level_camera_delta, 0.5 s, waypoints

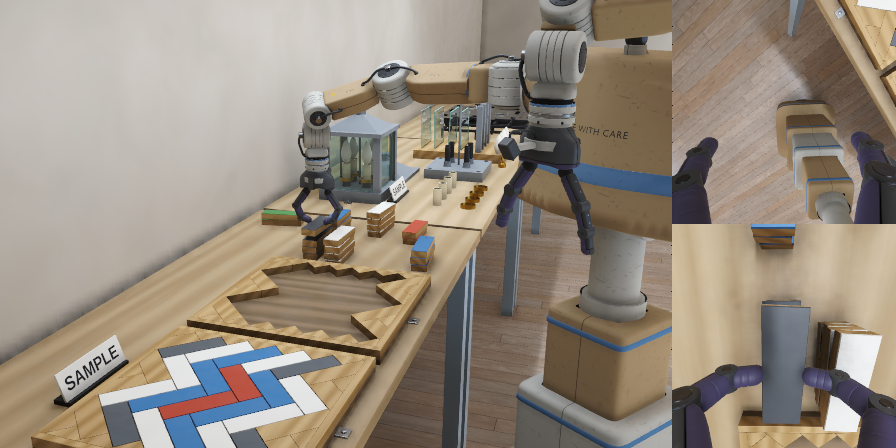R -52 559 1801, 0 100 0, 93 0 -37, 33, tips 0 -26 130, 0 24 131. L 284 308 957, 0 100 0, -57 0 82, 126, tips 0 75 146, 0 -74 147. Base. Camera 638, 0 30 96, 100 1 0

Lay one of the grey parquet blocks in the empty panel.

R517477402500483500485t500507497i500489495 L500500500500500500500 B499500500
